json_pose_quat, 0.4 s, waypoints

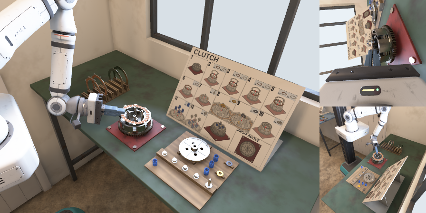R 478 13 86, 82 -54 -19, -16 10 -98, 2. Camera 188 -643 672, 45 64 -62, 82 -57 1
{"arm": {"position": [0.478, 0.013, 0.086], "rotation": [0.303, -0.367, 0.679, -0.560], "gripper": 0.002}}

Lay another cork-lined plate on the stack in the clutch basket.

{"arm": {"position": [0.478, 0.013, 0.080], "rotation": [0.302, -0.367, 0.679, -0.559], "gripper": 0.011}}
